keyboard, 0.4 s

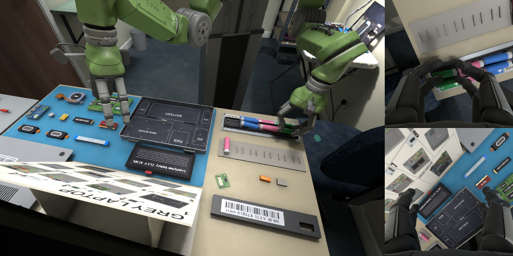R -209 310 337, -17 96 -21, -55 9 83, 126, tips 18 -74 147, 18 74 147, -18 74 147, -18 -74 147. L 330 456 390, -13 99 -11, -86 -5 51, 23, tips 18 19 147, 18 -20 146, -18 -19 147, -18 20 147. Base. Camera 1337, 0 76 64, 100 -1 0

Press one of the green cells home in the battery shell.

L> d10 f10 s5 i2 q12 l3
